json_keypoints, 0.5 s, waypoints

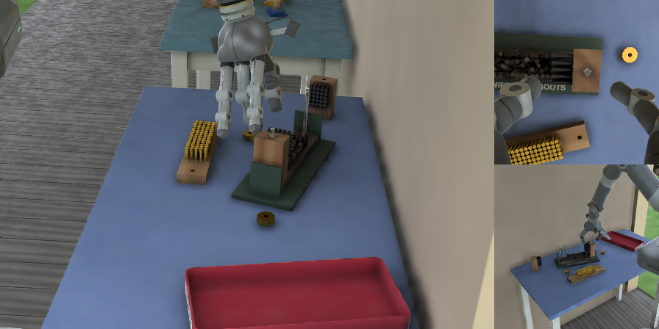R 608 4 166, 28 -17 -94, -46 -89 2, 76, tips 0 -51 176, 30 124 157, 0 48 178, -30 124 157. Camera 414 -1291 729, 11 88 -46, 99 -11 4
{"arm": {"points": [574.0, 24.5, 279.7, 629.7, 47.0, 165.3, 585.9, -38.4, 167.5], "thumb": [0.0, -50.9, 175.7], "index": [30.3, 124.4, 157.1], "middle": [0.0, 48.4, 177.9], "ring": [-30.3, 124.3, 157.3]}}

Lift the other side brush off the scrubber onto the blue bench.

{"arm": {"points": [590.1, 15.7, 223.6, 646.2, 38.1, 109.2, 601.1, -47.9, 111.4], "thumb": [0.0, -51.7, 175.7], "index": [30.3, 124.3, 157.3], "middle": [0.0, 49.2, 178.0], "ring": [-30.3, 124.5, 157.7]}}
